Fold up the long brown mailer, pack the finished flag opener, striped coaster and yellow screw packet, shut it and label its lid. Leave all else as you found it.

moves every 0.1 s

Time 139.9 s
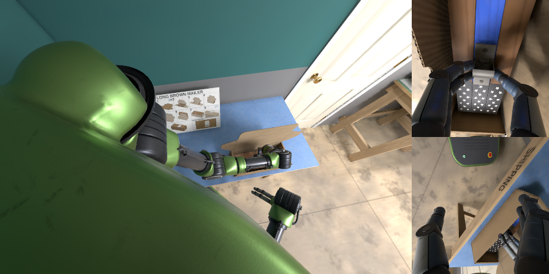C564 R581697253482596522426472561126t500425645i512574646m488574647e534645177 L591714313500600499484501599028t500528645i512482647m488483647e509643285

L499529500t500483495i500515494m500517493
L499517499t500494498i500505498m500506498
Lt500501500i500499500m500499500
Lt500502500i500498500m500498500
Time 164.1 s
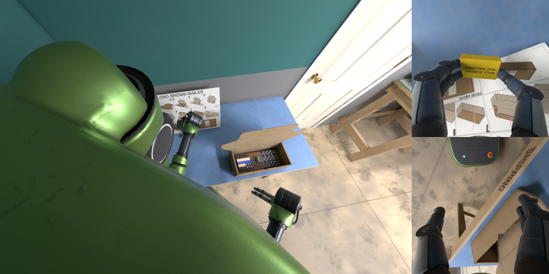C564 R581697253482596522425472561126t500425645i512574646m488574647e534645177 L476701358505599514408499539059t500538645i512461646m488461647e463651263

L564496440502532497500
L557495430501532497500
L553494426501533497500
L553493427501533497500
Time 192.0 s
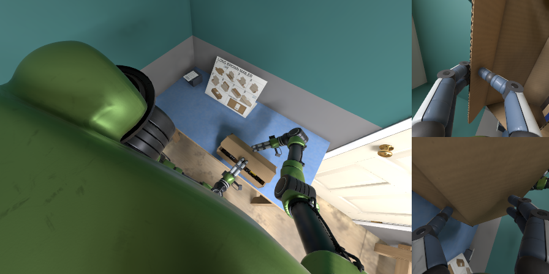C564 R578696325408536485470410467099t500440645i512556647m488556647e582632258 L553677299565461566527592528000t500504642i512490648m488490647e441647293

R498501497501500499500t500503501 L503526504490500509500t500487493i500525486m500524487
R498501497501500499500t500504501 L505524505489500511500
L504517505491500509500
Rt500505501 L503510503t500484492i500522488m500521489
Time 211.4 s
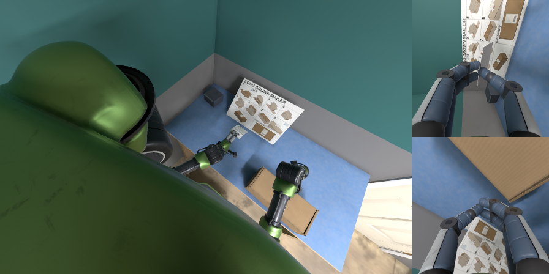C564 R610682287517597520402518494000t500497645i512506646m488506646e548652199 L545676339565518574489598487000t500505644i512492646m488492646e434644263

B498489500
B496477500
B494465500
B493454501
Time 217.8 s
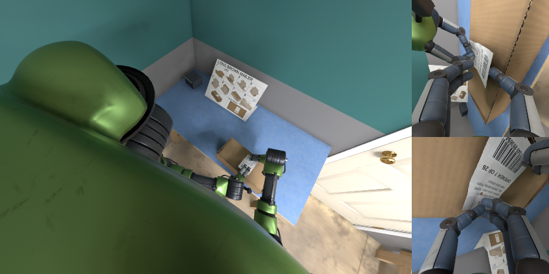C564 R577703311465588532411458517000t500500642i512510645m488505645e554652214 L559698293556551565467586461026t500523646i512480647m488480646e450650284

Rt500517490i500479492m500484492
Rt500515491
Rt500513492 Lt500498499
Rt500513492i500480492 Lt500499499
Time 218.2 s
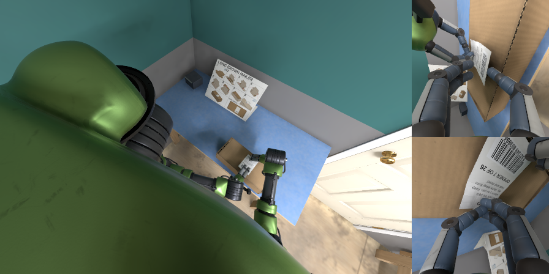C564 R577702311465588532411459517000t500504640i512508645m488504645e555652214 L558697292556551565467586461024t500521645i512480647m488480646e450650285

Ri500480492
Lt500501500
Rt500510494i500483494m500488494
Rt500505497i500487496m500492496
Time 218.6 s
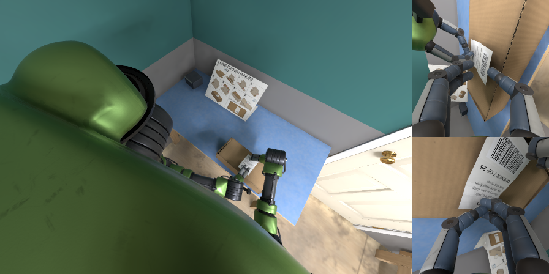C564 R577702311465588532411459517000t500503641i512508645m488504645e555652214 L558697292556552565466586461024t500521645i512480647m488480646e450650285

Rt500499500i500492498m500497499
Rt500493503i500497501m500502501
Rm500502501 L502501502
hold
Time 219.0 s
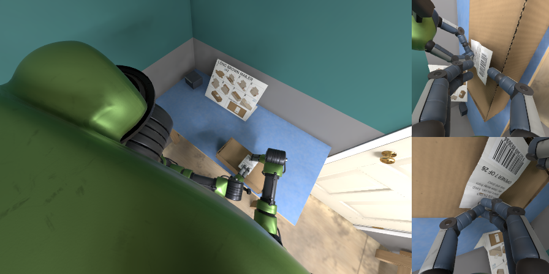C564 R577702311465588532411459517000t500499642i512509646m488505646e555652214 L558697292556552565466586461024t500521645i512480647m488480646e450650285

Ri500496500
Rt500497501
Rt500505497i500489497m500495497
Rt500513492i500482493m500488494
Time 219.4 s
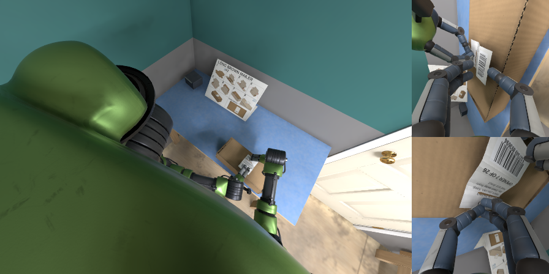C564 R577702311465588532411459517000t500500641i512509646m488504645e555652214 L558698292556552565466586461024t500521645i512480647m488480646e450650285

Rt500517490i500479491m500485492
L497500498
Rt500513492i500480492 L491500493499500501500
Rt500512493 L483499485
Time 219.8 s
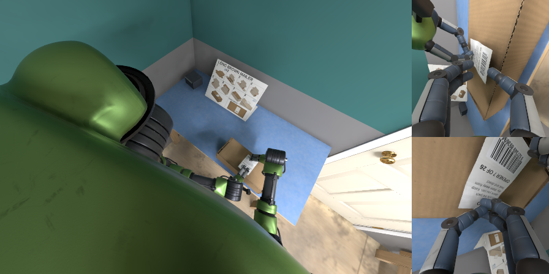C564 R577702311465588532411459517000t500504640i512508645m488504645e555652214 L557697291556552565466585461024t500521645i512480647m488480646e449650285

Rt500513493m500485493 L476497476
R501502500 L470493468
R500494501t500507496i500485495m500490496 L466489464
R492488493t500501499i500490497m500495498 L465485464
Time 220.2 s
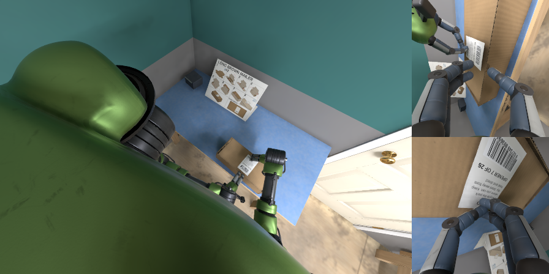C564 R577702311466588532410459517000t500503641i512506646m488504645e555652214 L547695281556552564466585460024t500521645i512480647m488480646e446649290

R479485479t500496502i500496499m500500499 L468482466
R465489463t500494502i500499500m500502501 L474484473
R457497453m500502501 L483489482
R460507457i500499500
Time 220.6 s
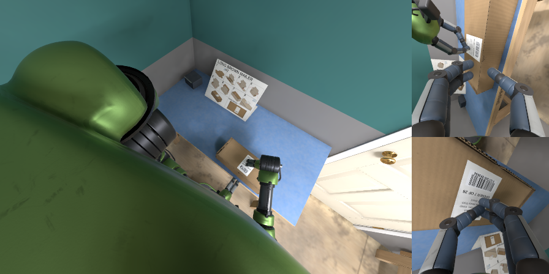C564 R566699300467589532410460517000t500499642i512506646m488505646e551652203 L539691273556553564466585460024t500521645i512480647m488480646e445648296

R472516470m500502500
R485518484 L500500499
Rt500497501
R500506500
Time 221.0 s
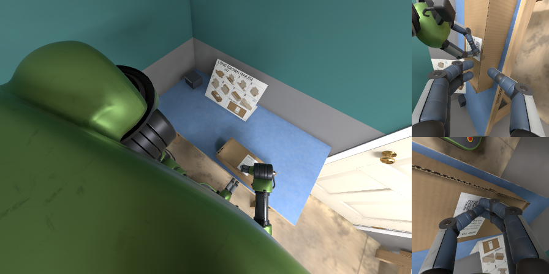C564 R561703295466588533410460517000t500498642i512506646m488506646e550651195 L539690273556553564466585460024t500521645i512480647m488480646e446648297

R505502504
R510501510
R516500517
R521500523t500499501
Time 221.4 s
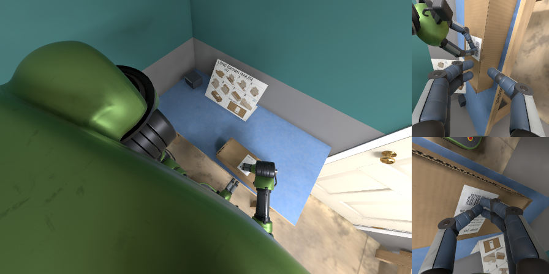C564 R564703298466588532410459517000t500497643i512508647m488507646e551652198 L539690273556553564466585460024t500521645i512480647m488480646e446648297

R525500527t500507497i500491496m500493497
R527500528t500516491i500484492m500486493
R527500528t500519489i500481491m500483492
R525500525
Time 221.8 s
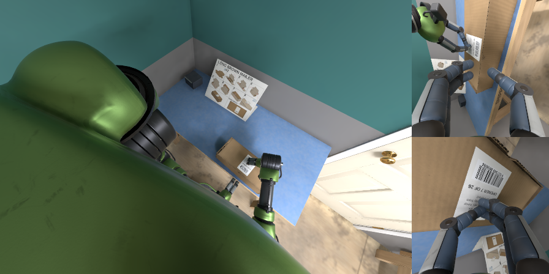C564 R572702306466588532410459517000t500502640i512505645m488504645e552652207 L539690273556553564466585460024t500521645i512480647m488480646e446648297

R522500522
R516500517t500514492
R510501510
hold
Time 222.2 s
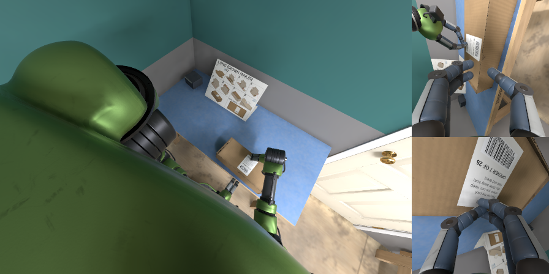C564 R577702311466588532410459517000t500502641i512504645m488503645e554652214 L539690273556553564466585460024t500521645i512480647m488480646e446648297

Rt500509495i500489495m500490495
Rt500503499i500494498m500495498
Rt500497502i500499500m500500501
Rt500495502i500501501m500502501
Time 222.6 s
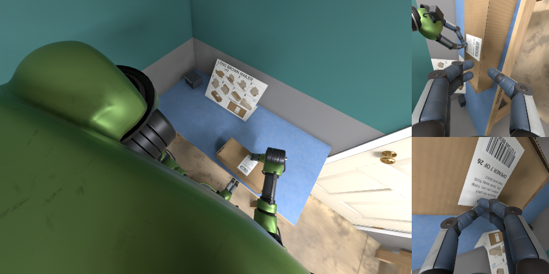C564 R577702311466588532410459517000t500500642i512505646m488505646e554652214 L539690273556553564466585460024t500521645i512480647m488480646e446648297

hold
Rt500497501m500501500 L499500499
Rt500497501
hold
L499500499
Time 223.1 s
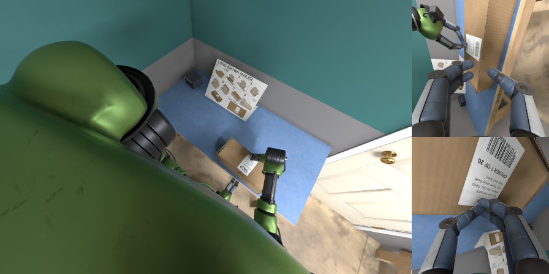C564 R577702311466588532410459517000t500498642i512505646m488506646e554652214 L538690273556553564466585460024t500521645i512480647m488480646e446648297

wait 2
Ri500501500
R500500500m500501500 L499499500t500505501i500495500m500495500
R500494500t500494502i500504501m500504501 L496497502t500510501i500490500m500490500
R501486499t500490502i500506501m500505500 L492495504t500509500
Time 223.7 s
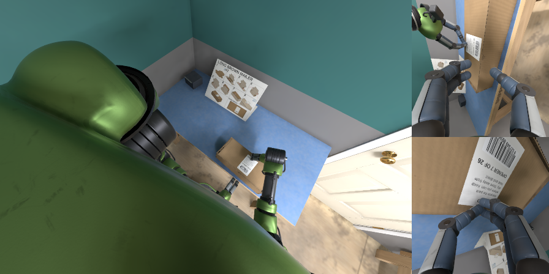C564 R577701311466588532410459517000t500495643i512507646m488508647e554652214 L538690273556553564466585460037t500528646i512474647m488474647e446648297

R503472493t500480502i500515501m500514501 L487493508
R506461484t500491501i500506501m500505500 L482490510
R511455469t500489500i500510500m500511500 L479489512
R515455455t500495500i500505500m500506500 L477488513
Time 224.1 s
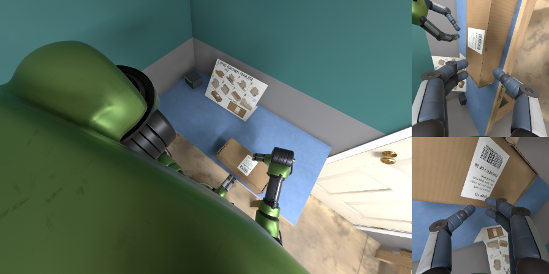C564 R579690306466588532410460517021t500480645i512518647m488518647e554652212 L533687276556553564465585460044t500531645i512470647m488471647e441646301

R519462443t500488501i500512500m500512500 L477488514
R521471434t500496501i500505500m500505500 L478487513
R522479429t500492500i500509500m500509500 L479488513
R521483429i500505500m500505500 L480489512
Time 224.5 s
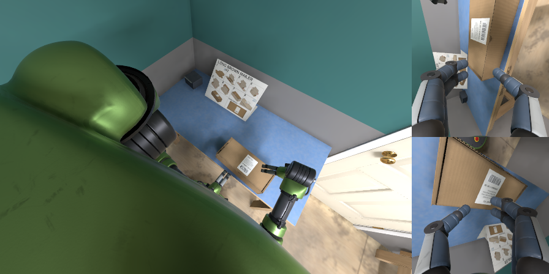C564 R586680286466588533410459517039t500471645i512527647m488527647e549652201 L526683281556553564466585460044t500531645i512470647m488470647e435642307

R517486440t500496500 L483491510
R513489454 L487493508
R508493473 L492496505
hold
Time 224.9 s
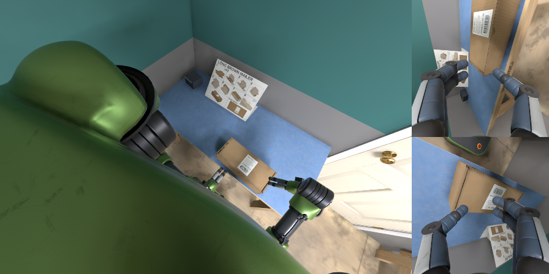C564 R590677272466588533410459517044t500469645i512530647m488530647e542651195 L522681284556553564466585460044t500531645i512470647m488470647e432639311

hold
hold
R500500499
hold
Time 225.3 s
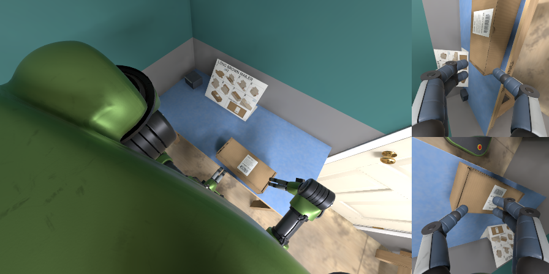C564 R590677271466588532410459517044t500469645i512530647m488530647e541651194 L522681284556553564466585460044t500531645i512470647m488470647e431639311

L499499499
hold
hold
L500500499
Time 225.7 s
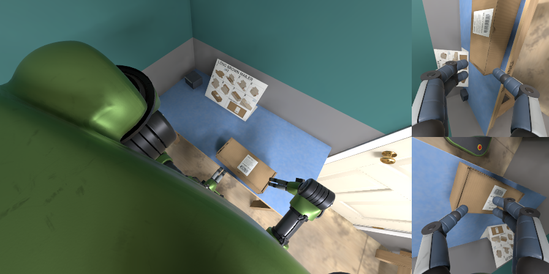C564 R590677271466588532410459517044t500469645i512530647m488530647e541651194 L521681284556553564466585460044t500531645i512470647m488470647e432639311

hold
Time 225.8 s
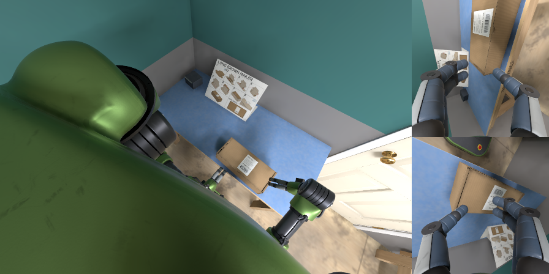C564 R590677271466588532410459517044t500469645i512530647m488530647e541651194 L521681284556553564466585460044t500531645i512470647m488470647e432639311

L500500499
done
